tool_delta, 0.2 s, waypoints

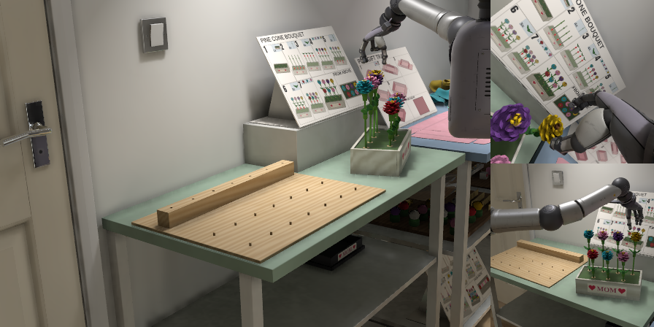R 391 248 1985, 8 99 11, -71 -2 71, 56, tips 13 5 105, 20 74 105, 5 74 106, -8 34 55. Base. Camera 1311, -1 27 96, 100 5 0

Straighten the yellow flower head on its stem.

R500501512499500501501t500500500m500499500r500500500 B500500500
